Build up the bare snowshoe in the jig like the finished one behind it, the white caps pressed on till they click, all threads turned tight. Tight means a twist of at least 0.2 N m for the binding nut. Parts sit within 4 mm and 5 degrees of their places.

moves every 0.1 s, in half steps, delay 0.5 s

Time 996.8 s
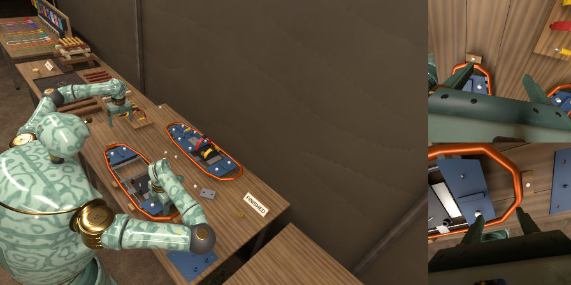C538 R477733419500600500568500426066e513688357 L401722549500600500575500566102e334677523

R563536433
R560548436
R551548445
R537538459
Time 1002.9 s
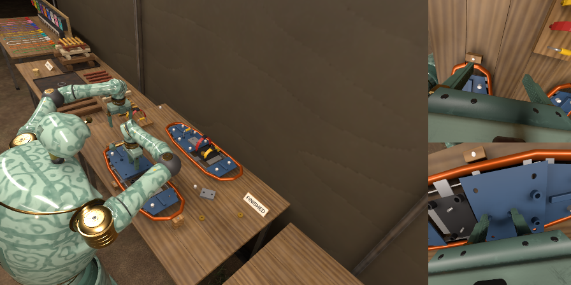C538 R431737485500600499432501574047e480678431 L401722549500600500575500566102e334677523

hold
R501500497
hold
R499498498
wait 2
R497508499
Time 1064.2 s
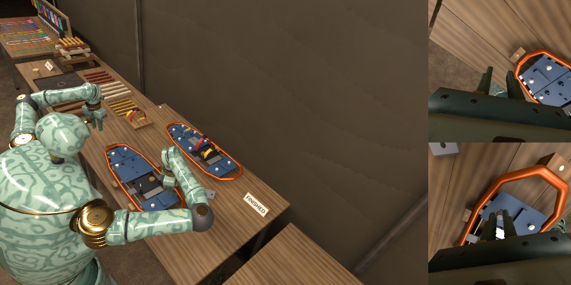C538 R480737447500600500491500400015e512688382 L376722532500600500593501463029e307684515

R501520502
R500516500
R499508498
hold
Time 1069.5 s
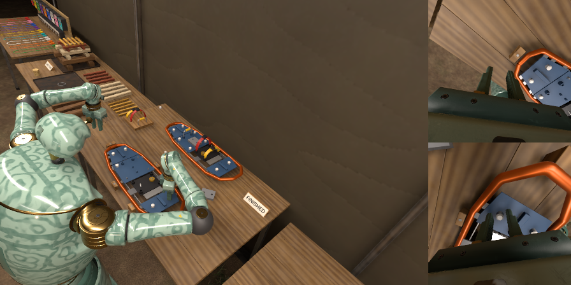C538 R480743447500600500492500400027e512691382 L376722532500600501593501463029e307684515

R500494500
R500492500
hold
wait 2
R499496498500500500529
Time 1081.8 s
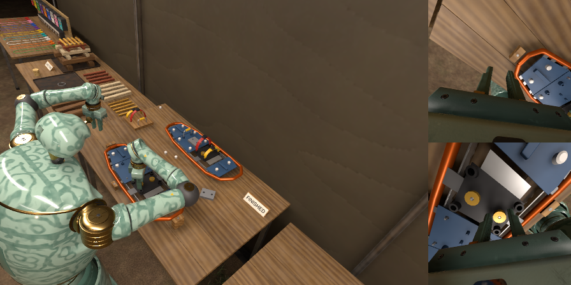C538 R444741459500600500523500403033e500692412 L376722532500600501593501463029e307684515

R498498501503394501500
R499498498503392501500e502482495
R499498498500392500500
R500500500500394500500
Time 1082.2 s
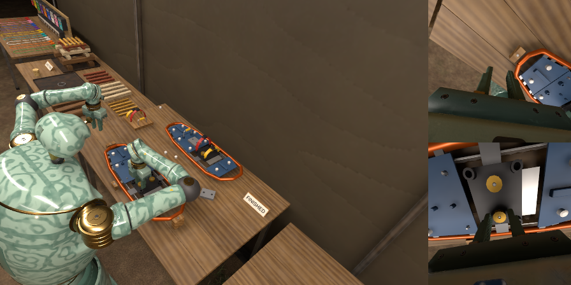C538 R444741459500600500585500448033e500685412 L376722532500600501593501463029e307684515

R500500500500394500500
R499498498500394500500
R499498498500392500500
R500498500500392500500
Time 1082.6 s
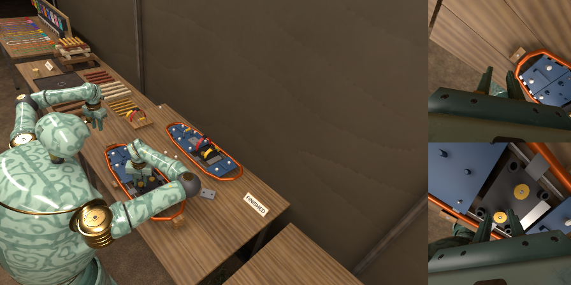C538 R444741459500600501597500524033e500680412 L376722532500600501593501463029e307684515

R500498500500392500500
R499498498500392500500
R499500498500394500500
R499500498500394500500
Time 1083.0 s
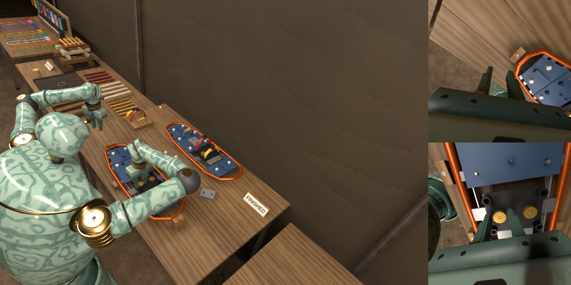C538 R444741459500600500553500585033e499675412 L376722532500600501593501463029e307684515

R500498500500394500500
R498498501500394500500
R500498500500392500500
R499500498500392500500
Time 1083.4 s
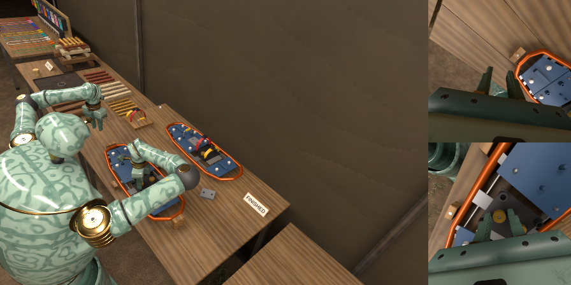C538 R444741459500600500476500597033e498670412 L376722532500600501593501463029e307684515

R499498498502392499500
R499498498500400500500
R500498500500436500500
R500500500
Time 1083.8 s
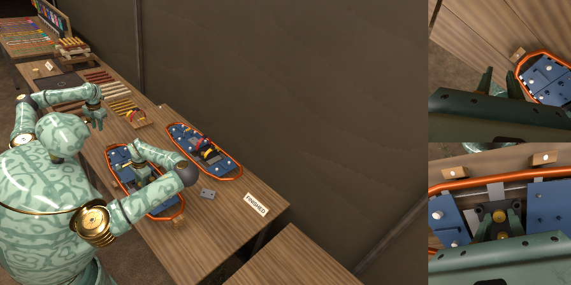C538 R444741459500600499415500552033e496667412 L376722532500600501593501463029e307684515

hold
R499500498500500500500
hold
hold
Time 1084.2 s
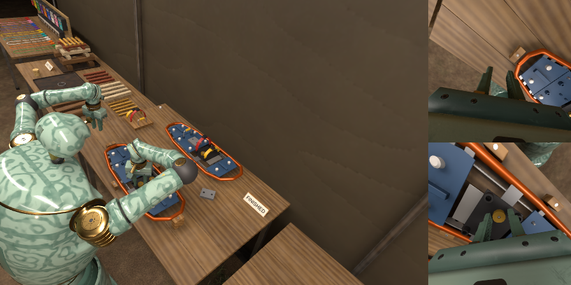C538 R444741459500600500402500481033e495664412 L376722532500600501593501463029e307684515

R501498497500500500467
R501498497500508500500
R501498497500546500500
R501498497500586500500
R501498497500606500500
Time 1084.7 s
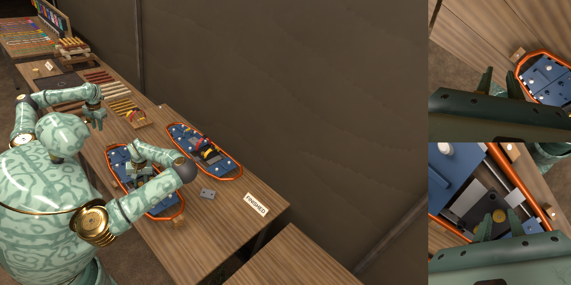C538 R444741459500600500403500477033e495664412 L376722532500600501593501463029e307684515

R501498497500612500500
R499498498500612500500
R499498498500612500500e508524499
R501498497500612500500
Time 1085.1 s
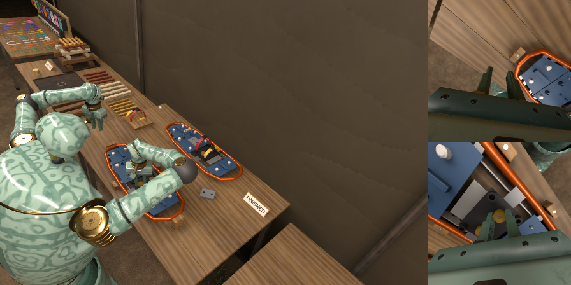C538 R444741459500600500400500499023e496665412 L376722532500600500593501463029e307684515

R501498497500610500500
R501498497500612500500
R501498497501612502500
R501498497501612502500
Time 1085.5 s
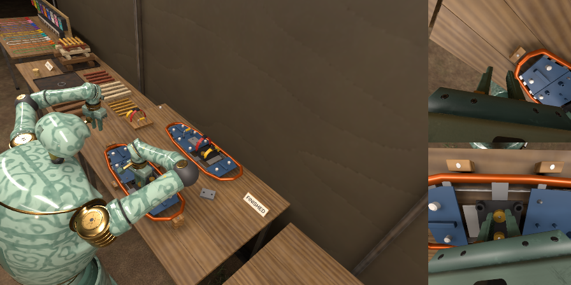C538 R444741459500600500430500572023e497669412 L376722532500600500593501463029e307684515

R501498497500612500500
R501498497500610500500
R501498497500610500500
R501498497498612501500
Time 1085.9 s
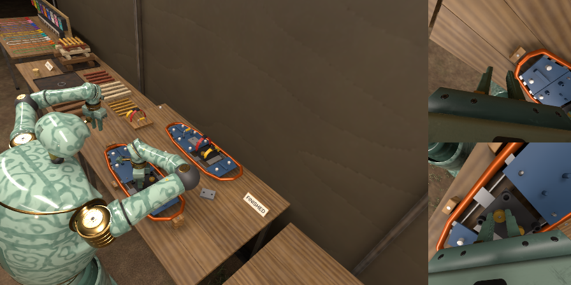C538 R444741459500600500504500600023e499673412 L376722532500600500593501463029e307683515

R501498497498612501500
R501500497500612500500
R501500497500612500500
R501500497500610500500
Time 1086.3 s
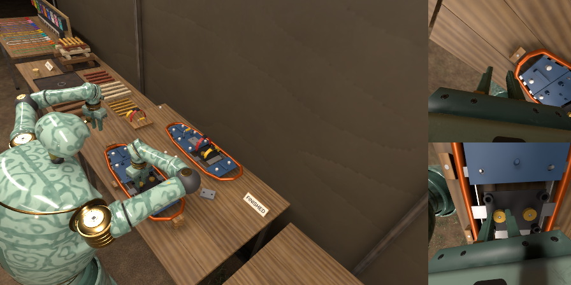C538 R444741459500600501575500566023e499678412 L376722532500600500593501463029e307683515

R501500497500610500500
R501500497498610501500
R501500497500612500500
R501500497500612500500e500538500
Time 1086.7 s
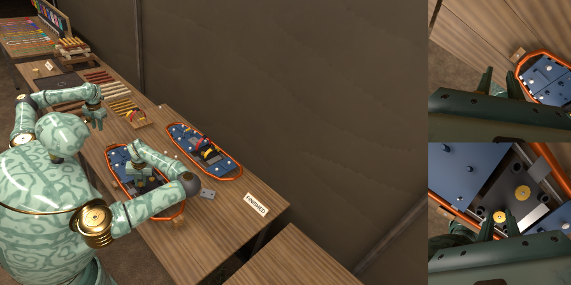C538 R444741459500600501600500490023e500683412 L376722532500600500593501463029e307683515

R501500497500610500500
R501500497500610500500
R501500497500612500500
R503500497500612500500
